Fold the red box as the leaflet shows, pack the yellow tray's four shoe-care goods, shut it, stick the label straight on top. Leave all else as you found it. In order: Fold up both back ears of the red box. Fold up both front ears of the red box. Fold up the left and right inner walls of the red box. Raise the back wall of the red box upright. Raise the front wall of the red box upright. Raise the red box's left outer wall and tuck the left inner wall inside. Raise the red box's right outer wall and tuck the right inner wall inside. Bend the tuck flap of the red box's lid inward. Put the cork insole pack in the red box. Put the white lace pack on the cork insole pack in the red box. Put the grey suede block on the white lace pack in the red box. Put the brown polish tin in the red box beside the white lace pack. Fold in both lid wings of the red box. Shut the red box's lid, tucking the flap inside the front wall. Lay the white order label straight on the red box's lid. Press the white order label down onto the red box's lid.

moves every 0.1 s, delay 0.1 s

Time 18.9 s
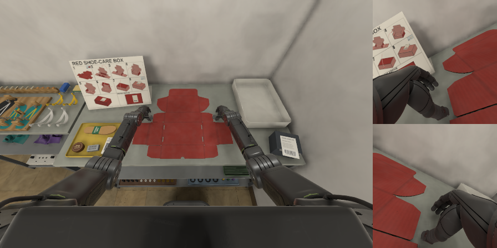C556 R551673383479594525520479596044t512506605i518562605m503563605r489563602l477564592e565613278 L443673383521594525520521404045t513494605i518436606m503438605r490436602l477435592e434613278 E500556

R500503499t501510499i500494499m500496499 Lt500490499i500507499m500504499l500501500
Rt502523495i500487497m500493498 Lt501477495i500513497m500507498
Rt503534489i499482494m500490497 Lt503466489i499518494m500510497
Rt499499501i500505501m500503501 L500500500t500501501i500495501m500497501
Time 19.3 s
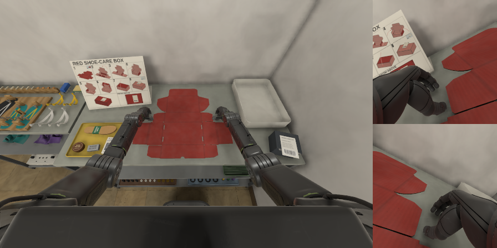C556 R552675383479595525520479596025t513519604i518556604m503558604r489561602l477563592e564613280 L443675383521594525520521404025t513481604i518444605m503442605r490439602l477437592e435613280 E500556

Rm500506502
Lm500493502
hold
Rt500495500 Lt499504500i500499500
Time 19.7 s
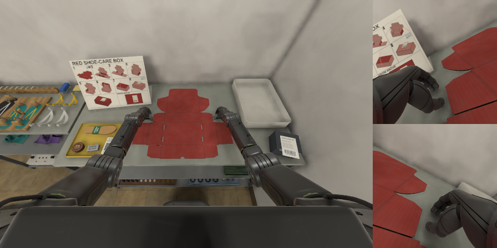C556 R551675383479595525520479596023t513524604i517558605m503559605r489561602l477563592e564613279 L443675383521594525520521404023t513477604i517441605m503441605r490439602l477437592e435613279 E500556

R500501499t500495500 Lt499504500
L501500498t499504500
Rt500495501
Lt499504501
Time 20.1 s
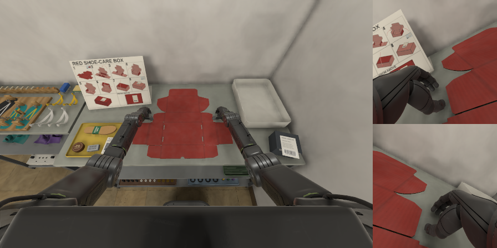C556 R551675383479594525520479596028t513520604i518561605m503561605r489561602l477563592e564613280 L443675383521594525520521404028t513480604i517439606m503439605r490439602l477437592e435613279 E500556

hold
Rt499494501 Lt499504501
L500500499
R496500498t499493501 L503500499t499505500
R491500498 L507500499
R487500498 L512500499
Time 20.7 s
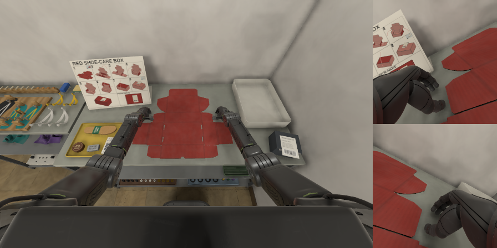C556 R551675383479594525520479596028t513519604i518561605m503561605r489561602l477563592e564613280 L443675383521594525520521404029t513481604i517439606m503439605r490439602l477437592e435613279 E500556

R486501499t500494501 L513500499
R489501497 L512500498t501504501
R495501494t501496500 L510499495
R501501489t503496500 L510499490t504503501
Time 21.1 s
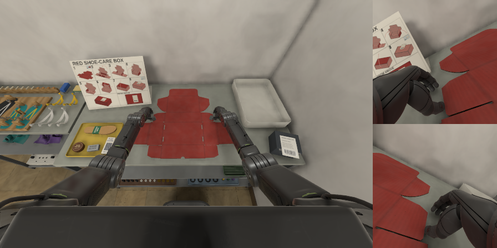C556 R548674383479595525520479596031t510517605i518561605m503561605r489561602l477563592e562613280 L446675383521594525520521404031t509483604i517439605m503439605r490439602l477437592e437614279 E500556

R507501483t505495501 L513499484t506504501
R511500477t506495501 L516500477t508504501
R514500472t507495501 L518500473t509504501
R514501470t508495501 L518500471t510504501
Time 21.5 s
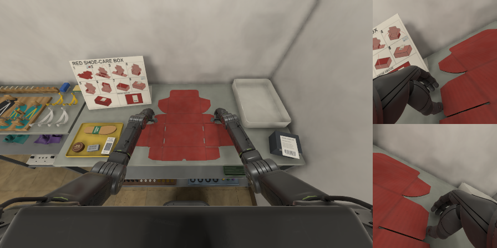C556 R549674380479595525520479596030t508518604i518561605m503561605r489561602l477563592e564616274 L449675379521595525520521404030t507482604i517439605m503439605r490439602l477437592e438617273 E500556

R514501471t510496501 L518500472t512504501e502512473
R511501475 L516500476t512503501e498509478
R508501481t511496501 L513500482t513503501e495505485
R504497488t512496501 L510495488t514503501e494503491
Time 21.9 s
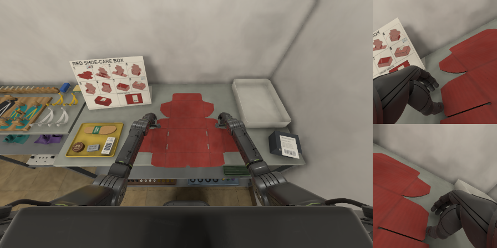C556 R554674371480595525520479596031t508517604i518561605m503561605r489561602l477563592e570620265 L453675371520595525520521404031t508483604i517439605m503439605r490439602l477437592e439622264 E500556

R500489493t513496501 L508487493t515503501e490500495
R494479497500500502500t514496500 L509478497500500498500t515502500e487498499
R488471498500499503500t515498500 L513471498500501497500t516502500e487497501
R482468498501498505500t516498500 L519468499501502495500t517502500e491498502
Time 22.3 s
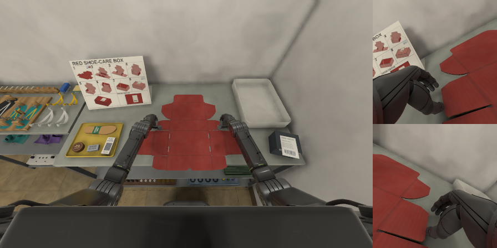C556 R556672367479595525520479596031t508517604i518561605m503561605r489561602l477563592e572621261 L455672367520595525520521404031t508483605i517439605m503439605r490439602l477437592e435622261 E500556

R475468499501497507500t517498500 L526468499501503492500t518502500
R469473499502496509500t518498500 L531473500502504490500t519503500
R464480500502495511500t519497501 L537480501502505489500t519503500
R461490501502494511500t517496501 L540490502502506489500
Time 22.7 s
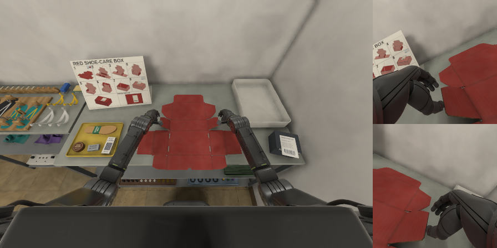C556 R550661368473593525518479596029t510519603i518561605m503561605r489561602l477563592e573621262 L462660368526593525518521404029t512481604i517439605m503439605r490439602l477437592e432621263 E500556

R460499502501494511500 L540498503502506489500t509504500
R461504502501495510500 L538502502502505489500t504504500
R463508499502495510500t498497501 L536506500502505490500t500502501e505497508
R467513497502495509500t496499501 L532513497502505491500t498501501e504496510
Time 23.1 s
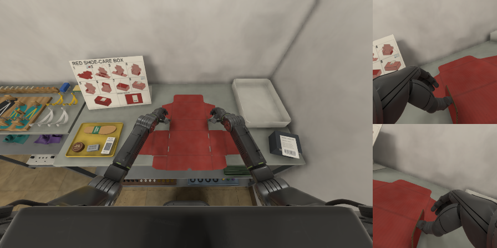C556 R537658367461589524514480597032t528516604i518561605m503561605r489561602l477563592e570621261 L474658367539589525514521403032t528484604i517439606m503439605r490439602l477437592e435621263 E500556

R473522497502496507500t494500501 L526522498501504493500t495501501e505496511
R480527498500499502500t493500500 L520528498500501498500t490498501e515499507
R487529499500503496500t492501500 L513529499499497504500t489498500e525502503
R492525500499505492500t492501500 L507527499498495508500t488497500e529503500
